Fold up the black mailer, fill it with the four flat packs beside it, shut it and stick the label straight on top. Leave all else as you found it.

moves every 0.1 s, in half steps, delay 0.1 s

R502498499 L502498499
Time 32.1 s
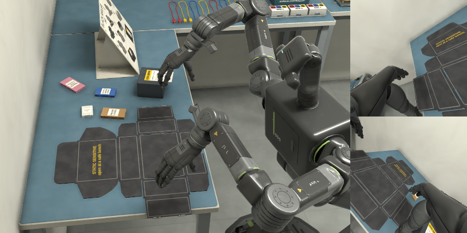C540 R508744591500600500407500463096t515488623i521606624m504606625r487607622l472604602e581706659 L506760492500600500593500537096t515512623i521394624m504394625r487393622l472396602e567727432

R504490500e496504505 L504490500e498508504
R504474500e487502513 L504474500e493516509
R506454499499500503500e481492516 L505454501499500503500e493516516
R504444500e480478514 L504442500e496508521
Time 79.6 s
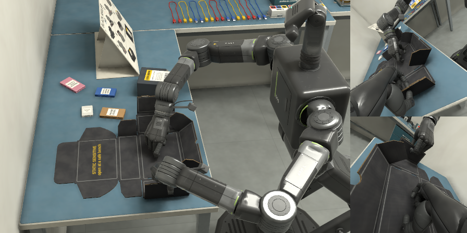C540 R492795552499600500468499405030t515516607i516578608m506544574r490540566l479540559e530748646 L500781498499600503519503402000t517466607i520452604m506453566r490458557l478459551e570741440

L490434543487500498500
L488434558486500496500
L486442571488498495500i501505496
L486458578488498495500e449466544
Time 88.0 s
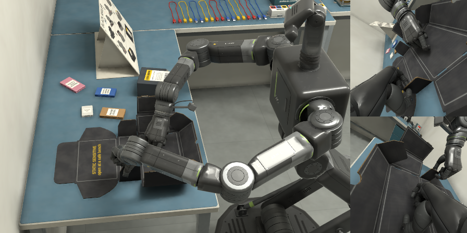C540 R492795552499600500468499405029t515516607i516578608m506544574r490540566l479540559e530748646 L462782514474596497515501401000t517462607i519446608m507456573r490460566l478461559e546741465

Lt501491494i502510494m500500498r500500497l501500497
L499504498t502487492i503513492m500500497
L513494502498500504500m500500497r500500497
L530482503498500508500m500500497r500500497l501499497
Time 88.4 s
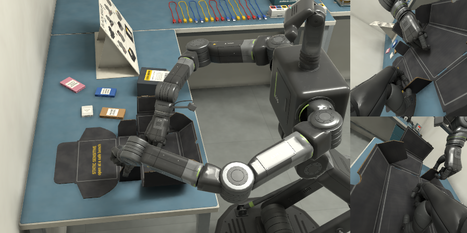C540 R492795552499600500468499405029t515516607i516578607m506544574r490540566l479540559e530748646 L462782514474596497515501401000t518461605i520447607m506456571r490460563l479461557e546741465

L544478504498500513500m500500497
L550480506498498513500m500500497r500500497
L552486506498498513500m500500497r500500497l500500498
L555494507498500513500e543496451
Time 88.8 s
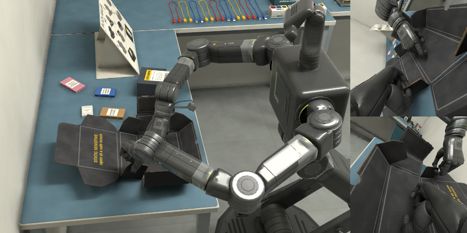C540 R492795552499600500468500405029t515516607i516578607m506544574r490540566l479540559e530748646 L469778515466594495515500401000t517461606i519447608m507456567r491460560l480460554e552741457

L557502506498500513500m500500497r500499498l500500498
L557510506498500513500
L555518507498500513500
L551524507498500513500t503487492m500499499r499499499l500499499
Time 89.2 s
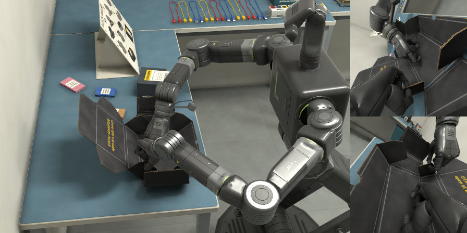C540 R492795552499600500468500405029t515516607i516578607m506544574r490540566l479540559e530747646 L480777516456589493516500401000t517461606i519447608m507456563r491459558l479460552e561741448

L548532507498500513500
L542536505499500510500
L527528503499500505500r500499499l500499499
hold
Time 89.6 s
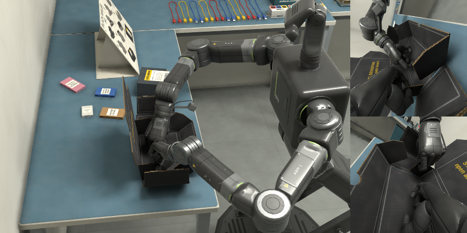C540 R492795552499600500468500405029t515516607i516578607m506544574r490540566l479540559e530747646 L489782517448585492515500401000t517461606i519447608m507455563r490458557l479459551e568743442

L500506500500500500500
hold
hold
R501506506
R505474509
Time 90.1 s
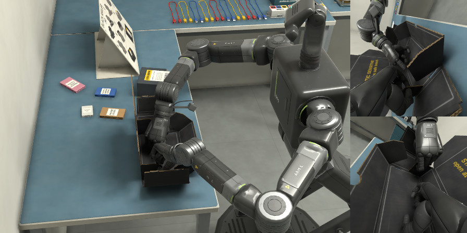C540 R493795552499600500468500405029t515517607i516578607m506544574r490540566l479540559e530747646 L490783517447584492515500401000t518461606i519447608m507455563r490458556l478458551e569744441

R506432510i500498501
R509390511t501500500i500497499
R518378515t502505498i501493497m500500497r500500498l500500498e494440517
R524384521497498499500t501495501i499504502m500499500r500500501l500499500e501444525
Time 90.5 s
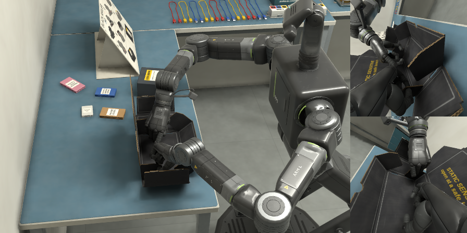C540 R494781554500600500469500405026t514518609i516575608m506544574r490540566l479540559e529742648 L489782518447585492515501401000t518461606i519447607m507455563r490458556l478458551e569744441

R529414529487492501500t501489509i499512512m500500501r500500501
R530446536474484504500t500485514i498518518r500500501
R535472544468478505500t499484513i500518513
R540480548465476504500t500483508i501513506
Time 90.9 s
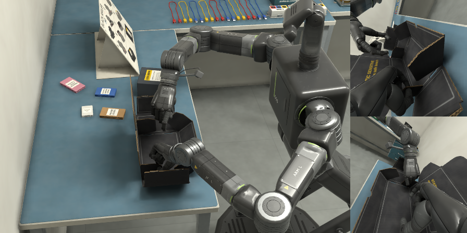C540 R498766558498600492474492404040t515510617i515586619m506544574r490540566l479539559e532736656 L489782517447584493515501401000t518461606i519447607m507455563r490458556l478458551e569744441

R544482551465476504500t502484503i501511501
R543484549465476504500t501490500i500509499
R538488545468478505500t500494498
R531490537474482504500
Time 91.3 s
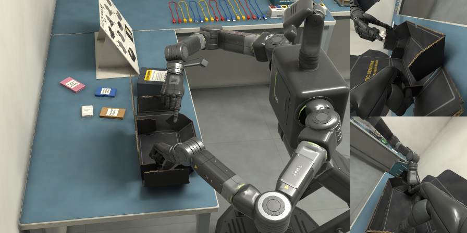C540 R506762567498595468490468406068t516490624i515603625m506544575r490540566l479539559e544743670 L489782518447585492515501401000t518461606i519447607m507455563r490458556l478458551e569744441

R525492527480486502500
R518494519485490502500
R511498510
R506498503497498499500
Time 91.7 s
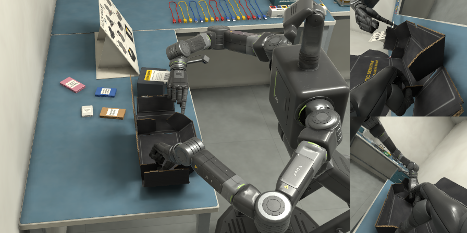C540 R512760573499589454500454411072t515487623i515606624m506544575r490540566l479539559e552747677 L489782518447585492515500401000t518461606i519447607m507455563r490458556l478458551e569744441

hold
hold
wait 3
R503500498
hold
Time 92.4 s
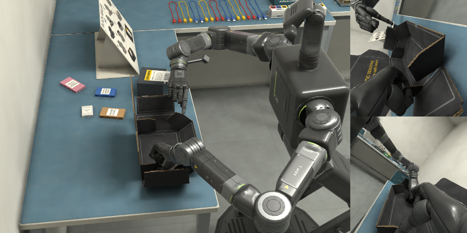C540 R512760573500588453501453412072t515487623i515606624m506544575r490540566l479539559e553747678 L489782518447585492515500401000t518461606i519447607m507455563r490458556l478458551e569744441

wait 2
Rt505503501i500503499m500500501
Rt534524502i503513494m499502516r500499505l500500501
Rt557554489i506522488m498526544r498509535l500500514
R502498499t554581469i509532477m498578545r494552554l492523541
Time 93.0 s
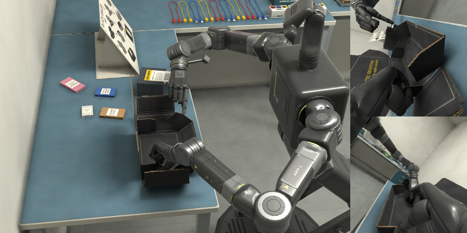C540 R513760573500588453501453412069t524492624i516609622m506543578r490540567l478539560e553747678 L489783518447585492515500401000t518461606i519447607m507455563r490458556l478458551e569744441

Rt517590453i509526480m499599516r492596531l481566537
Rt488567461i506516486m500585483r493596497l480581512
Ri503507493r498559477l484561487
Rt485513494i501503496m500513489l497522487
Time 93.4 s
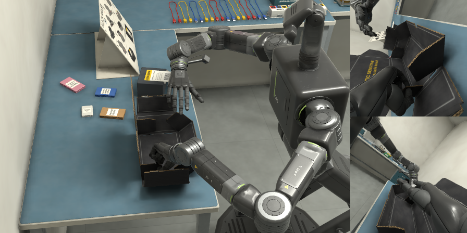C540 R513760573500588453501453412033t573590581i526637605m504639615r482625614l462595604e553747678 L489783518447585492515500401000t518461606i519447607m507455563r490458556l478458551e569744441

Rt491505498i501506493m500503496r501505495l501508493
R502510499l502504496
R502532499l501504496
R500558500l500502497e511516503
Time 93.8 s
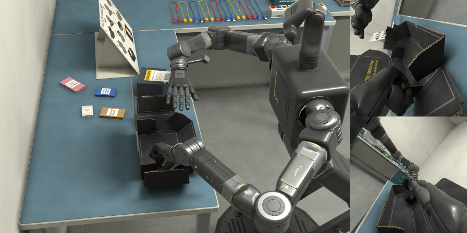C540 R513760573500588453501453412028t557603575i526639602m504652603r482645598l459621588e553748678 L489783518447585492515500401000t518461606i519447607m507455563r490458556l478458551e569744441

R500576500t501501499l500502497
R500586500
R500592500
R487586498
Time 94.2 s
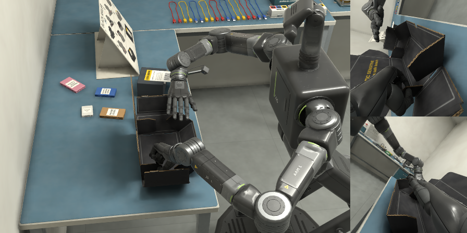C540 R513774573500588453501453412028t556604574i527641600m504653602r483645598l460621588e555752678 L489783518447585492515500401000t518461606i519447607m507455563r490458556l478458551e569744441

R465568493
R442546488501500497500
R421526484501498490500e450516446
R421516484503498485500
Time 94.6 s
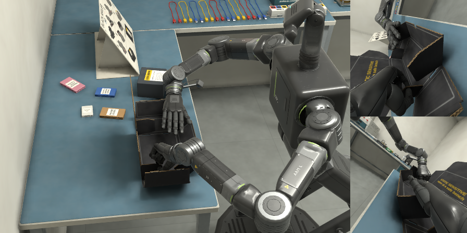C540 R506788572500588453500453412028t556604574i527641600m504653602r483645598l461621588e554760673 L490783518447584492515500401000t518461606i519447607m507455563r490458556l478458551e569744441

R435514485503500482500
R459516489502500483500t499500501
R480514493500500484500
R494516497501500486500
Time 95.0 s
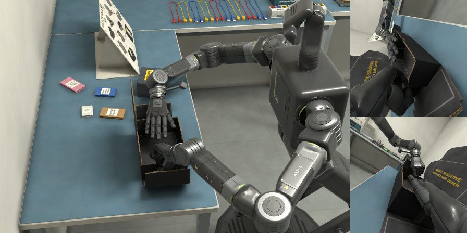C540 R495790569509589455496455411028t556604574i527641600m504653602r483645598l461621588e545761663 L490783518447585492515500401000t518461606i519447607m507455563r490458556l478458551e569744441

R500522496501498486500t500499500
R499524498499498487500t501500500
Rt499500500
hold
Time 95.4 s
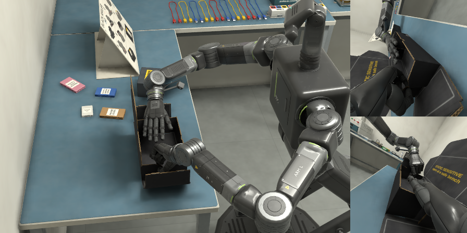C540 R494791569514589457492458410028t555604575i527641600m504653602r483645598l461621588e543760661 L490783517447585492515500401000t518461606i519447608m507455563r490458556l478458551e569744441

hold
L498500501t502490494i502509495r500499500
Rt499501500 L498498501t501497498i501503498r500499500
L498496501t500501500i500499500r500501500
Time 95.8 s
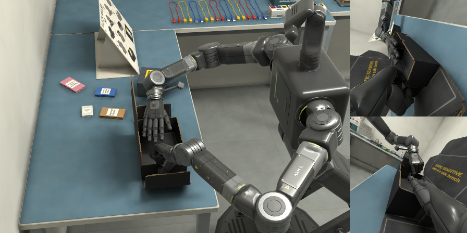C540 R494791569515589458491459409028t554604575i527641600m504653602r483645598l461621588e543760661 L490783517447585492515500401000t518461606i519447608m507455563r490458556l478458551e569744441

Rt500501500 L500488500t500502500r500501500
L512452497t500502500i500498500
L521418492501500497500t500503500i500497500e509458483
Rt494502500 L520416486505500485500t500506501i499493500m500500502r500500501l500501501
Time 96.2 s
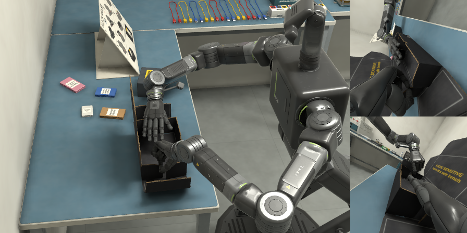C540 R493791569514590458492459409029t557603574i527641600m504653602r483645598l460621588e543760661 L492777517447585492515500401000t518463606i519445608m507455563r490458556l478458551e569743441

Rt498501500 L513438483511502471500t499510501i498489500m500501506r500502503l500501503
Rt494502500 L509452481515502463500t500508501r500501506l500502506
Rt499500500 L508456479516502460500t500504500m500500506
L506456475516502460500m500500506r500500503l500501502
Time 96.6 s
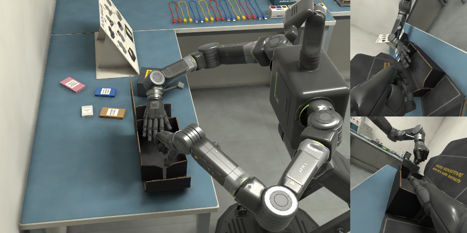C540 R493791569514590458492459409027t554605574i527641600m504653602r483645598l460621588e543760661 L495766514461592498515504401011t517472607i518436608m507456568r490460559l478460554e569736439

L506456475515504463500i500499500r500500502l501500502
Rt503498501i500500499 L507462477513504467500r500500502
Rt503499501 L508466479512502472500
L505476485510502478500m500500501r500500502l500500502
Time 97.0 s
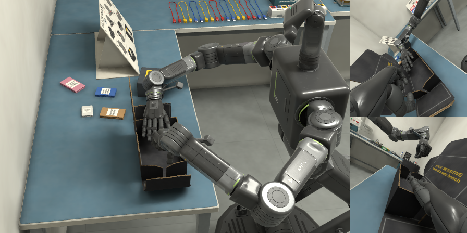C540 R493791569515589457492458410028t554604574i526640601m504653602r483645598l460621587e543760661 L499757509488599510514512402012t518472607i517433608m507456573r490459563l479461557e567733441

Rt502499500i500504495 L504482491507500484500r500500502
L500492496504500491500
Rt499500500 L499496498500500496500l500500501
hold
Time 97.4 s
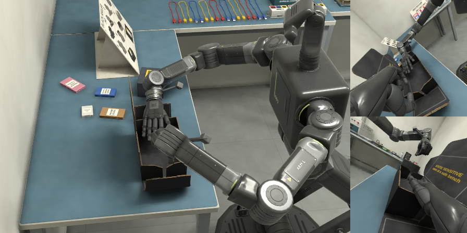C540 R493791569515589457492458410028t556603574i526640601m504653602r483645598l460621587e543760661 L500754507497599515515515402013t518472607i517433608m507456574r490459565l479461559e566733442

Rt502499500
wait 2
Rt503499500
Rt503499500 L501502502
hold
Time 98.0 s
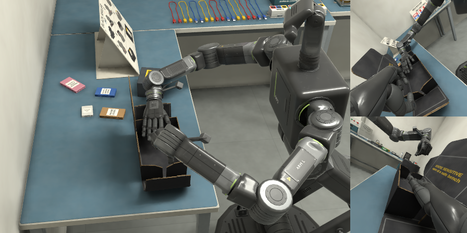C540 R493791569515589457492458410029t558603574i526640601m504653602r483645598l460622587e543760661 L500754507498599514515514402013t518473607i517433608m507456574r490459566l478461560e565733442

Rt499501500
hold
Rt498501500
Rt496501500
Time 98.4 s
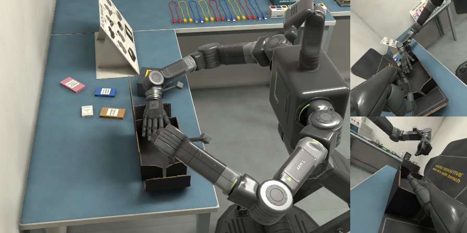C540 R493791569515589457492458410029t558603574i526640601m504653602r483645598l460622587e543760661 L500754507498599514515514402013t518473607i517433608m507456574r490459566l478461560e565733442

Lt500501501i500499502m500500501
Rt497501500 Lt500507509i500491511m499499512
Rt497501500 Lt500519516i500476517m498486534
Rt499500501 Lt499531516i504467514m499463547
Rt500500501 Lt500530509i504474506m501443538
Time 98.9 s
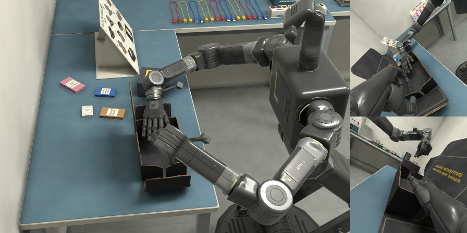C540 R493791569515589457492458410027t553605574i526640601m504653602r483645598l460622587e543760661 L500754507498599514515514402035t518484619i517416623m505452598r490459566l478461560e565733442

Lt498522501i506488500m501455518
Rt501500500 Lt498510498i504495499m501473502
Lm500488499
Rt501500500
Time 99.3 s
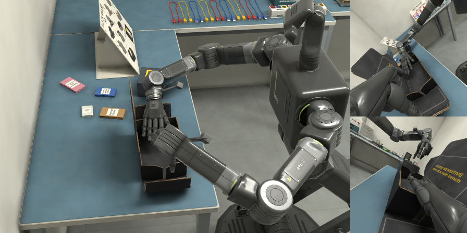C540 R493791569515589457493458410028t555604575i526640601m504653602r483645598l460622587e543760661 L500754507498599514515514402096t516511623i523397625m506399625r490459566l478461560e565733442

Rt499500500
hold
Rt496501500 L499500491t500495501i500508501m500506500
Rt499500500 L502502476503500501500t500490501i500513501m500512500
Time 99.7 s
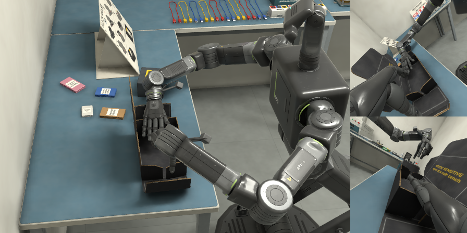C540 R493791569515589457493458409028t556604574i526641601m504653602r483645598l460622586e543760661 L500754507498599514515514402096t515512623i524395624m506394625r490459566l478461560e565733442

Rt499501500 L506506455507498500500t500487501i500514501m500512500e529502478
Rt501500500 L508510439510498501500t500487500i500511500m500512500
L510510427510498501500t499488500i500511500m500512500
L511510424510498501500t499488500i500510500m500512500
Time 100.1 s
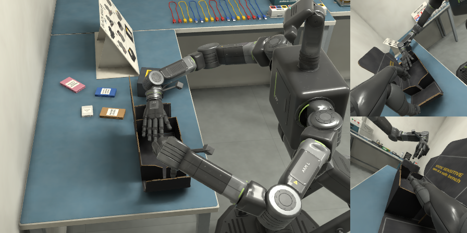C540 R493791569515589457493458410027t555604574i526641601m504653602r483645598l460622586e543760661 L501756498497598519516519403071t516497624i524412626m506409625r490459566l478461560e570733438

L511510424510498501500t500496500i500500499m500501500
L511510424510498501500t501492500i500501500m500502500r500500499l501500499
L510514427511498503500t500498500i500503500m500504500r500500501l501500500
Rt501499501 L509522429513498502500t500499500i500503500m500503500r500501500e533506485
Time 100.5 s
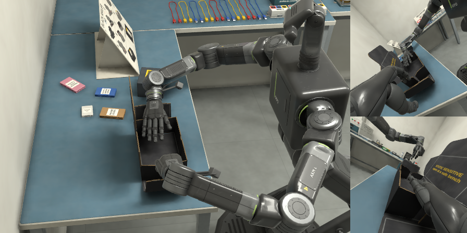C540 R493791569515589457493458410028t555604574i526641601m504653602r483645598l460622586e543760661 L504757484495597525517525405059t515489624i524416625m506415625r490459566l479461559e578736434

L508540442514498501500t500495500i500505500m500505500r500500499l500500499
L505562462517500502500t500500499i500501500m500501500r499500500l499500500
L501580486518500503500t500495500i500502500m500503500l500500499
L498588501519500505500t500501500i500499500m501500500r500500501l500500501
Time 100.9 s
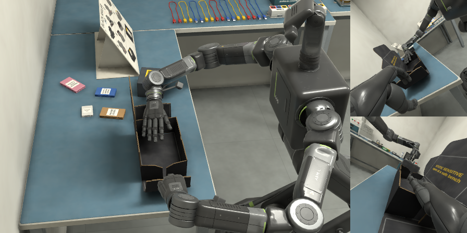C540 R493791569515589457493458410028t556604575i526641601m504653602r483645598l460622586e543760661 L505765473493594535517535408049t515484624i524421625m506420625r490460565l479461559e584739431

L495584519521500504500
L493576539521500504500t500502500
Rt500500499 L491558559523500503500e493538516
L488528570525500504500
